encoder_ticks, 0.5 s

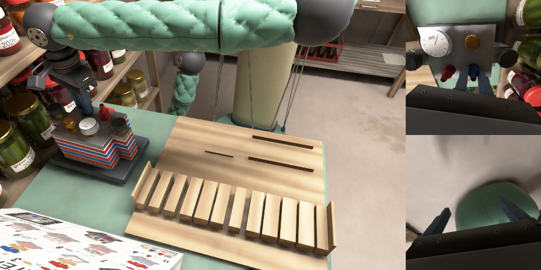R joints 24 -4 126 29 105 47 8, 267 -297 198, -36 34 -87, -87 -46 18, 110. L joints 77 -4 -91 72 77 -86 -114, 753 -313 987, 0 0 -100, -19 -98 0, 22. Torso joints 815. Base. Camera 1115 158 1441, -62 -25 -74, -37 93 -1
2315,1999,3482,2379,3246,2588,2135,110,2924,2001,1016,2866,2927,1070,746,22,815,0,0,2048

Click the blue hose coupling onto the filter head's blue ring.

2312,2002,3481,2370,3243,2587,2140,110,2939,2002,1021,2873,2940,1058,750,32,816,0,0,2048
